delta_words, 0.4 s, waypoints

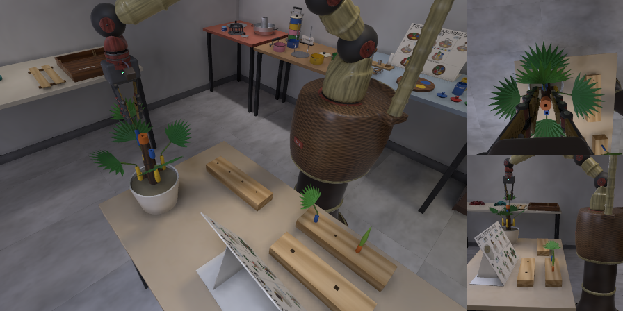R -325 444 745, -1 100 0, 77 1 63, 26. Camera 827, 0 64 77, 100 0 0

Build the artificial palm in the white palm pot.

R right 83 up 55 near 21 tipaway 0 open 18
